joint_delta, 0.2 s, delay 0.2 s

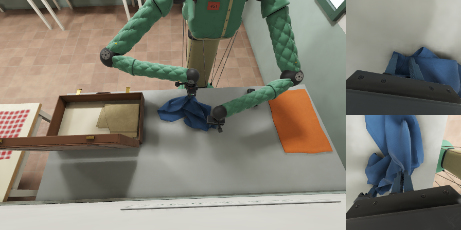R joints 51 53 -81 132 57 -89 158, 496 -176 947, 1 0 -100, -98 -17 -1, 5. L joints 50 26 -81 97 53 -85 63, 670 -12 816, 0 -1 -100, -12 -99 1, 31. Torso joints 857. Base. Camera 1096 -283 1894, -44 -1 -90, 2 100 -2

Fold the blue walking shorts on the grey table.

R500500500500501500500495 L498496499496499501500493 B500500500
